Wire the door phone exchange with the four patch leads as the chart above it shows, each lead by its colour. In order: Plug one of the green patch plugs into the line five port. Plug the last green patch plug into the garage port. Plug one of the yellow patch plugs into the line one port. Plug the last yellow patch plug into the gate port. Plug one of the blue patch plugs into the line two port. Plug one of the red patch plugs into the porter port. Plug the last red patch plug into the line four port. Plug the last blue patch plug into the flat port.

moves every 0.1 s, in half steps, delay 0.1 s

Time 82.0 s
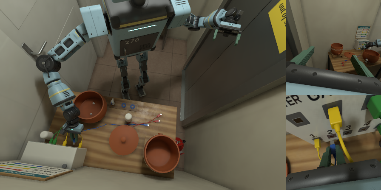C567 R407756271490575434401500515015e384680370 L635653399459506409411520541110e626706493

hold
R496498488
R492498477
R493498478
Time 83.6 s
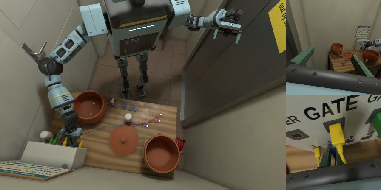C567 R405755264490574434401500515015e388681367 L635653399460506409411520541110e626706493

hold
R501500498
R500500496502500501511
R500500496
hold
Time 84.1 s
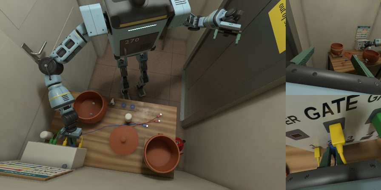C567 R405755264490574434401500515026e388682366 L635653400459506409411519541110e626706493

hold
R502498501
R505478515
R514456531501500498508
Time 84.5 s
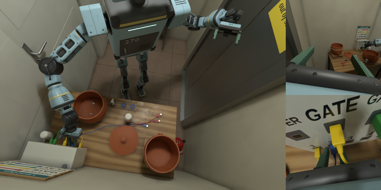C567 R405753265490574434401500515026e387680367 L635654399459506409411519541110e626706493

R543454545500496500500
R574466552500488500500
R595478543502478501500
R604484532502470501500
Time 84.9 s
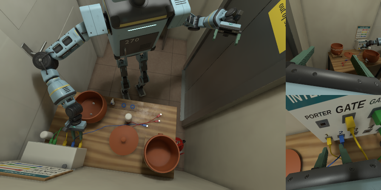C567 R423745276497575433400499503034e382676371 L635653399459506409411520541110e626706493

R608486525500464500500e506498490
R609484523500460500500
R611484524501458498500
R613486525503458499500
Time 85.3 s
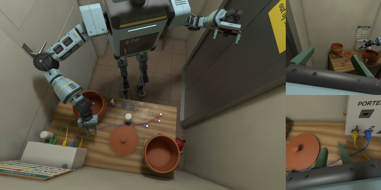C567 R447742281517575436404500473034e385677368 L635653399459506409411520541110e626706493

R611486524502458501500
R611486524500458500500
R608486525501458498500e531506471
R608488525501458498500e535504466
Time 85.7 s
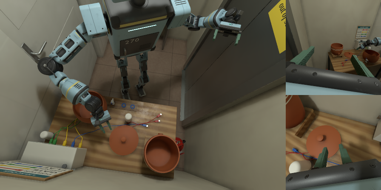C567 R468739286534575444415500448034e391679363 L635653399459506409411520541110e626706493

R608492527500458500500e542508465
R609502529502456501500e546512464
R607504529500454500500e552512465
R605516534500452500500e556514466
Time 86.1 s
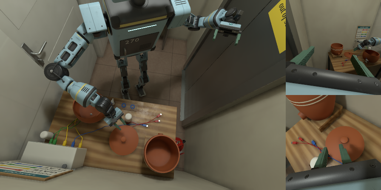C567 R492739292550576459437500422034e401682355 L635653399459506409411519541110e626706493

R604518536500452500500
R604520536500452500500
R603520538500452500500
R602520535500452500500
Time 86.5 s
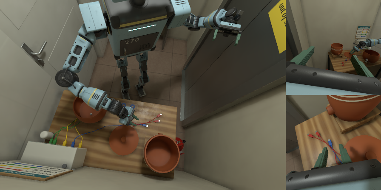C567 R516743300562576480469500405034e416686348 L635653399459506409411519541110e626706493

R600526535500450500500
R597532531500450500500
R589544520500462500500
R576554508498476499500
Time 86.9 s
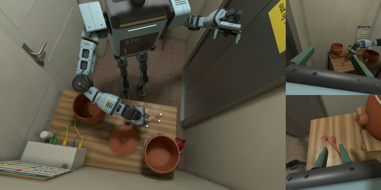C567 R537751306565576502503501400034e438692344 L635653399459506409411519541110e626706493

R556552500497486501500
R536540497499492502500
R517520496500496500500
R505506498
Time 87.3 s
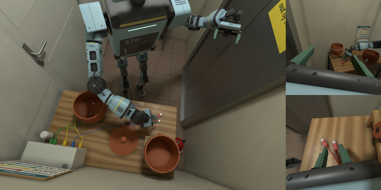C567 R546760306564577507511501401034e451696346 L635653399459506409411519541110e626706493

hold
hold
R513526501500500500488
R524550499
R523554502
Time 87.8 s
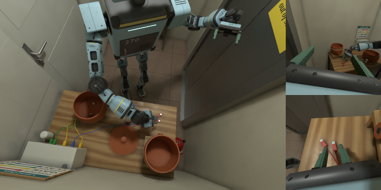C567 R548763306564577508511501401022e457699348 L635653399459506409411520541110e626706493

R511544500498500499500
R503526499
hold
hold
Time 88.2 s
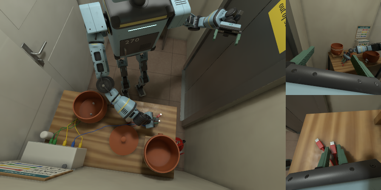C567 R550771306564576507511500401022e462701350 L635653399459506409411519541110e626706493

R500500500
hold
R500504500
R500508500
R500510500
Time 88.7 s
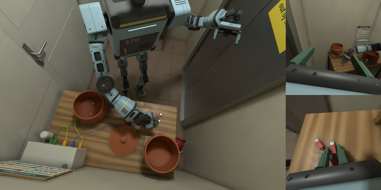C567 R550772306564576507511500401022e462701351 L635653399459506409411520541110e626706493

R500510500
R502512501
R502512501
R500500500
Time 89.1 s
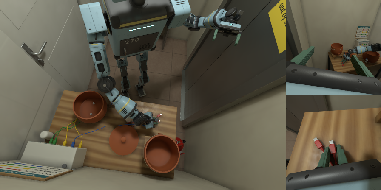C567 R550773306564576507511500401021e463702351 L635653400459506409411520541110e626706493

hold
hold
hold
hold
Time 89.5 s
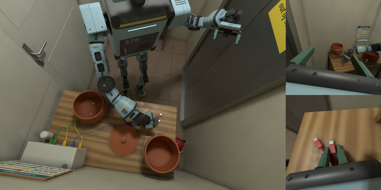C567 R550773306564576507511500401022e463702351 L635653399459506409411519541110e626706493

hold
R504500501500500500478
R504502501
hold
R500496500
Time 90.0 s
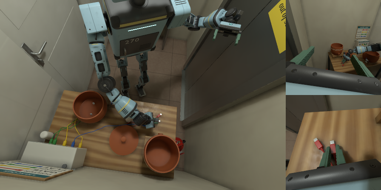C567 R550773306564576507511500401015e463702351 L635653399459506409411520541110e626706493

R497472497500504500500
R490444492500510500500
R480420490502516501500
R474410490502520501500
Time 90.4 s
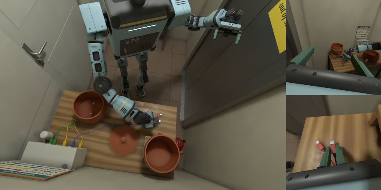C567 R547759304564577501502500400015e454697347 L635653399459506409411520541110e626706493

R466414482500530500500
R456430474502540501500
R447444466502548501500
R440454462502556501500
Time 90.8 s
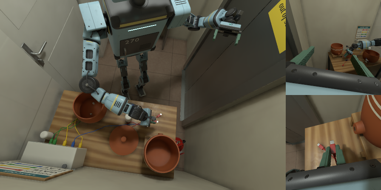C567 R539746299562577484475500403015e438687342 L635653399459506409411520541110e626706493

R435462458502560501500
R431464456502560501500
R429464455500560500500
R428466459500560500500
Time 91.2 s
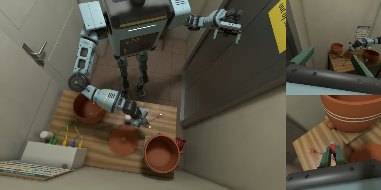C567 R522736289547577456431500427015e427684343 L635653399459506409411519541110e626706493

R426470463500560500500
R423474466500558500500
R415478469502550501500
R407482475502542501500
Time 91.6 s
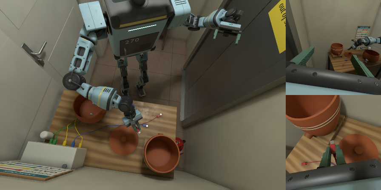C567 R506731282528577442410500457015e421683345 L635653399459506409411519541110e626706493

R400490481500532500500
R396498485500526500500e442484522
R395502489500524500500e441482524
R396502492499522502500
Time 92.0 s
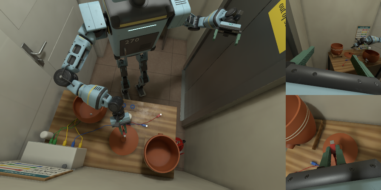C567 R484730279515576437402501478015e408680350 L635653399459506409411520541110e626706493

R394508495501522503500
R393504493502524501500
R393504493500524500500
R393504493500522500500
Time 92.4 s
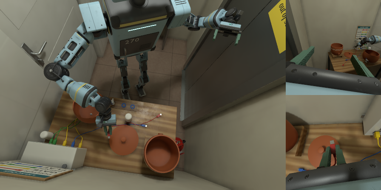C567 R460731278503577436400500495015e396678357 L635653399459506409411519541110e626706493

R395506494500522500500
R396506492500524500500e461476530
R396508492500520500500
R397506490502514501500
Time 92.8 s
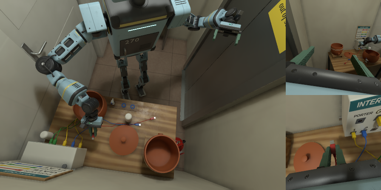C567 R434732276492577436401500513015e387673364 L635654399459506409411519541110e626706493

R402510488
R414510484
R441508475
R467506468497500501500
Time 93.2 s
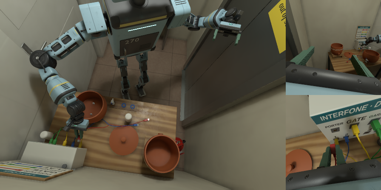C567 R418734272491577437401500515015e383671369 L635653399459506409411520541110e626706493

R489502479
hold
R500498500
hold
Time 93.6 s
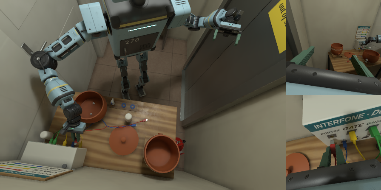C567 R417734270490576436401500515015e384672368 L635653399459506409411520541110e626706493

R499502497
R497500490
R495498481
R495498479
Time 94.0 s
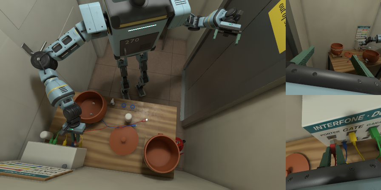C567 R416734267490576436401500515015e384672367 L635653399459506409411520541110e626706493

R496502481
R498500484
R497500480
R496502473
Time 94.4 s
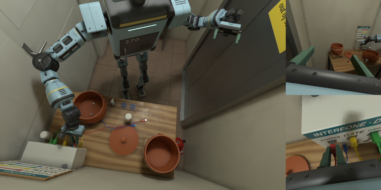C567 R415734264491577437401500515015e386673365 L635653400459506409411520541110e626706493

R496502471
R495502468
R496502473
R497502486
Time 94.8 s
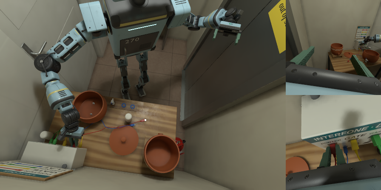C567 R415734263490578438401500515015e388674364 L635653400459506409411520541110e626706493

R499502497
R501502503
R502500505
R502500505
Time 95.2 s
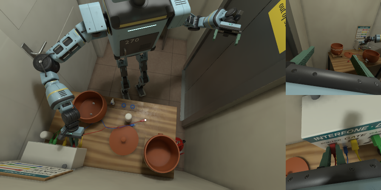C567 R415734263490576436401500515015e387673365 L635653399459506409411520541110e626706493

hold
hold
R500500494
R499500485
R500500483
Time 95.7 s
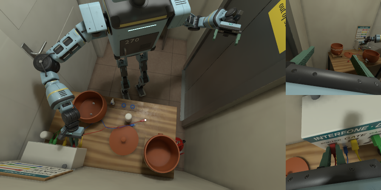C567 R415734263490577437401500515015e387674364 L635653400459506409411520541110e626706493

R499502485
R499502491
R500502496498498499511
R501502498
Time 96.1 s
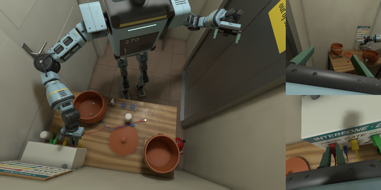C567 R415734263490577437401500515020e387674364 L635653400459506409411520541110e626706493

R501502498
R500500500500500500500
R500494504
R504474519
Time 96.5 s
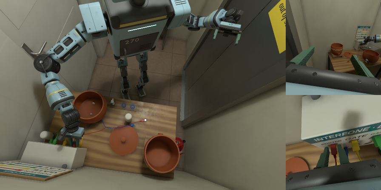C567 R416733263491577437401500515026e387674364 L635653399459506409411519541110e626706493

R513456533500496500540
R543460549498478499540
R571476560496460500540
R589492565494450500527e473476530
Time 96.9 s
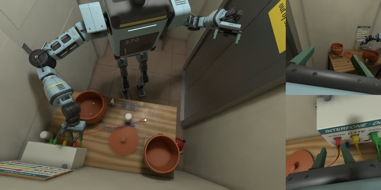C567 R427726274504575434400500494064e381669370 L635653399459506409411520541110e626706493

R596502563494444498500
R597510559495442496500
R596518557495442496500
R596524552495440496500
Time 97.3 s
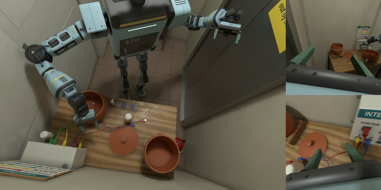C567 R445728286530573438409501458070e378667374 L635653399459506409411519541110e626706493

R594530550496438494500
R589532547497442492500
R581530545496444494500
R580530544496446494500
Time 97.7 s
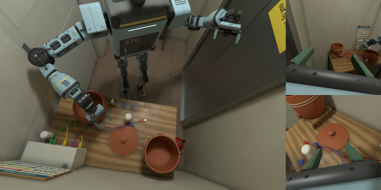C567 R467736297559569458441502419070e381671370 L635653399459506409411520541110e626706493

R576528542496448494500
R575530544495446496500
R578528548495444496500
R572528545496448494500
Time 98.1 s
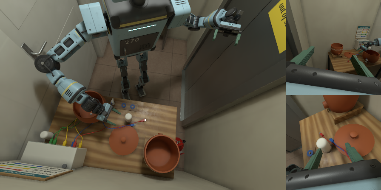C567 R482742306572566480473501404070e388678365 L635653399459506409411520541110e626706493

R555522534498460495500
R534512522499474497500
R515504510498488499500
hold
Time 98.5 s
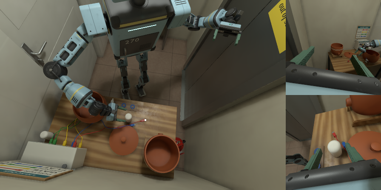C567 R491745311576564495494500400070e394684362 L635653399459506409411520541110e626706493

hold
hold
R510522497500500500497
R519542495
R525544497
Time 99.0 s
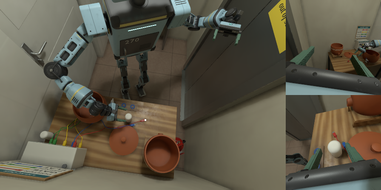C567 R492748311576564496494500400067e397687361 L635653399459506409411520541110e626706493

R523530496
R513516499
R503506499
hold
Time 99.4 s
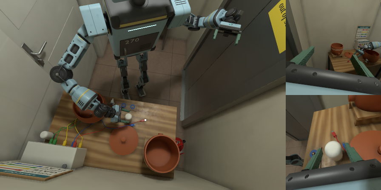C567 R496754310576564495494500400067e400690360 L635653399459506409411519541110e626706493

R500500500500500500475
hold
hold
hold
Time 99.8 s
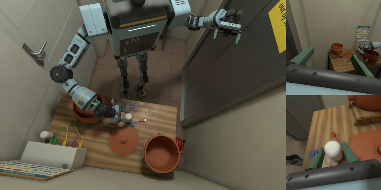C567 R496754310576564495494500400049e400690360 L635653399459506409411520541110e626706493

R499500504
R491494522
R481492542500500500490
R481496544
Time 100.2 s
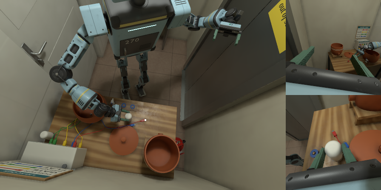C567 R495753314576565495494500400048e396688362 L635654399459506409411519541110e626706493

R486504535
R493504519
R498502506
hold
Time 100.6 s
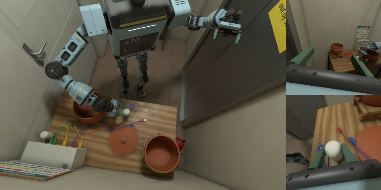C567 R492754320576564495494500400048e393687364 L635653399459506409411520541110e626706493

hold
R500500500500500500513
hold
hold
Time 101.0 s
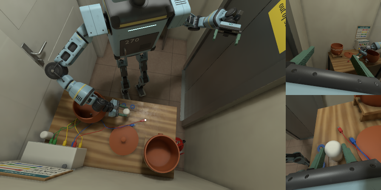C567 R492754320576564495494500400061e393687364 L635653399459506409411520541110e626706493

hold
R498496499
R487476501
R478454500500498500473
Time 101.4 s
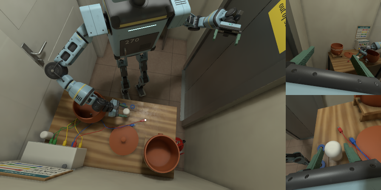C567 R491752320576564495494500400061e392686365 L635654399459506409411519541110e626706493

R497448490500490504500
R530452479500482506500
R560472467501474509500
R577496463499470513500
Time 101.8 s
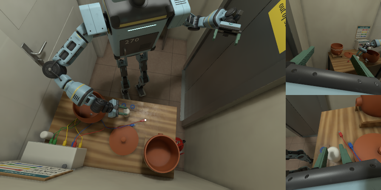C567 R498742315573568507509500400034e397684359 L635653399459506409411520541110e626706493

R579524462498468512500
R569546465496468511500
R562560468496472509500
R554564472496476509500
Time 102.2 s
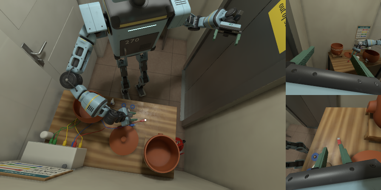C567 R512751308565574520530500405034e422691348 L635653399459506409411519541110e626706493

R541554477497480507500
R528538483498486506500
R513520490
hold
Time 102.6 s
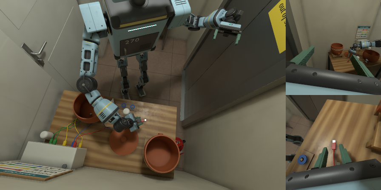C567 R518759304559576526540500408034e438694345 L635653399459506409411519541110e626706493

hold
hold
R512516509500502500494
R524532516
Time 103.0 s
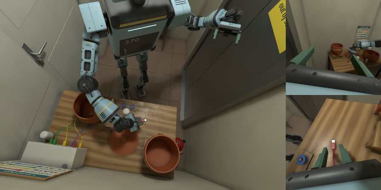C567 R519761305559577525539500408029e438695346 L635653399459506409411520541110e626706493

R526546516
R519548512500502500500
R510542508
R504532501
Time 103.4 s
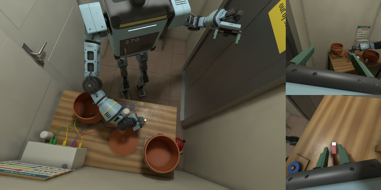C567 R523771308559577525539501408028e444699348 L635654399459506409411519541110e626706493

R501520498
R500512500500500500472
R500506500
hold
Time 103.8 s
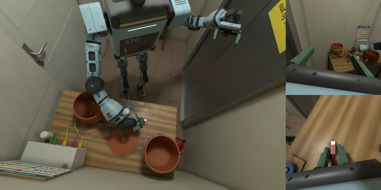C567 R524773307560576525539500408016e446700349 L635653399459506409411520541110e626706493

hold
R497500501
R496474500499504502500
R493442497499508502500
